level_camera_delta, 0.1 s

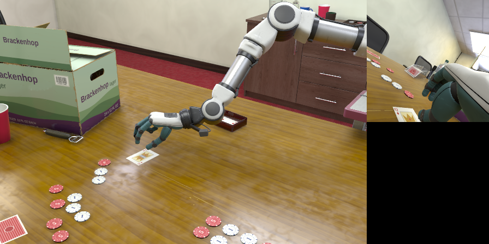R -131 584 1052, -64 77 -7, -76 -64 -9, 26, tips 15 26 124, 24 67 125, 6 67 126, -10 40 66. Camera 637, -1 44 90, 100 1 0

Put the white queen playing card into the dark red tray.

R483519498500500500499t500500500i500500500m500500500r500500500
